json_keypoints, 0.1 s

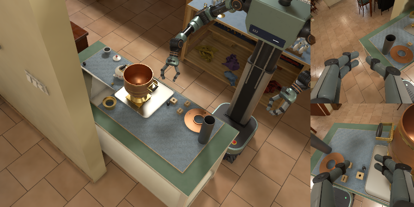R 534 -393 259, 64 30 -70, 31 -94 -12, 57, tips 0 -38 146, 12 36 147, -12 36 146. L 510 264 471, 72 -26 -65, -52 -82 -24, 15, tips 0 17 146, 12 -16 147, -12 -15 147. Base. Camera 1608 329 1664, -48 -37 -80, -64 76 4
{"right": {"points": [457.3, -429.0, 343.5, 522.4, -356.3, 263.8, 546.4, -428.8, 254.4], "thumb": [0.0, -37.7, 145.5], "index": [11.5, 36.2, 146.5], "middle": [-11.5, 36.4, 146.3]}, "left": {"points": [424.3, 294.8, 548.7, 501.2, 249.1, 466.8, 519.5, 278.0, 475.4], "thumb": [0.0, 16.8, 146.1], "index": [11.5, -15.7, 146.7], "middle": [-11.5, -15.4, 147.0]}, "base": [0.0, 0.0, 0.000]}

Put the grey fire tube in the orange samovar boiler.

{"right": {"points": [475.5, -387.9, 348.2, 527.6, -303.8, 268.3, 566.0, -378.4, 259.4], "thumb": [0.0, -41.6, 145.5], "index": [11.5, 40.3, 146.5], "middle": [-11.5, 39.9, 146.3]}, "left": {"points": [425.1, 295.1, 548.5, 501.8, 249.4, 466.5, 520.1, 278.2, 475.1], "thumb": [0.0, 17.0, 146.0], "index": [11.5, -15.4, 146.6], "middle": [-11.5, -15.3, 147.0]}, "base": [0.1, 0.0, 0.000]}
